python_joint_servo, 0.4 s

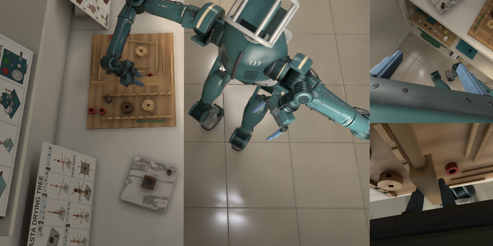R joints 90 78 -102 96 -59 92 66, 346 -368 75, -34 44 -83, -79 -62 0, 29. L joints 131 75 -80 135 -64 89 -144, 314 218 338, 46 -27 -85, -52 -85 -1, 110. Torso joints 356. Base. Camera 882 251 1614, -29 -20 -94, -58 81 1
right.servo_j([1.575, 1.369, -1.774, 1.669, -1.036, 1.601, 1.157])
right.gripper.move(0.029)
left.servo_j([2.283, 1.314, -1.389, 2.364, -1.122, 1.558, -2.518])
left.gripper.move(0.110)
torso.move(0.356)
base.move(0.000, 0.000, 0.000)

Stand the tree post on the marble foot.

right.servo_j([1.749, 1.151, -1.738, 1.723, -1.184, 1.659, 1.264])
right.gripper.move(0.000)
left.servo_j([2.286, 1.312, -1.387, 2.359, -1.118, 1.562, -2.520])
torso.move(0.354)
